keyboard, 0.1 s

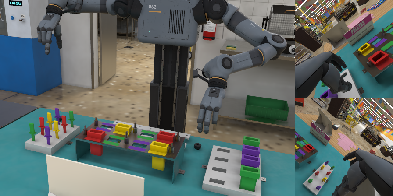R -369 252 1202, 0 100 0, -24 0 -97, 71, tips 17 -13 122, 29 105 124, 6 44 75, -13 40 67. L 218 450 952, -2 100 -2, 34 2 94, 45, tips 17 -16 124, 26 -78 125, 6 -77 125, -13 -40 66. Base. Camera 622, 1 35 94, 100 -4 0

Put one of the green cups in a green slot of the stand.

L> d21 f3 w6 l1
